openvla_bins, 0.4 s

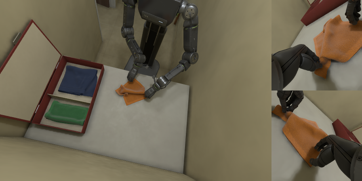R -23 -101 1179, -12 38 92, -49 78 -39, 33, tips 13 17 104, 17 63 105, 3 62 105, -11 63 103, -23 65 92. L 93 35 1137, -11 35 93, 81 -51 29, 0, tips 14 -31 105, 18 -44 106, 3 -43 105, -11 -38 102, -23 -40 91. Base. Camera 1097, 10 -35 -93

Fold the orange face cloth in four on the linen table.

127 128 128 128 128 128 105 128 128 128 128 128 128 128 128 128 128 128 128 128 128 128 128 128 128 128 128 128 0 128 128 128 128 128 128 128 128 128 128 128 128 128 128 128 128 128 128
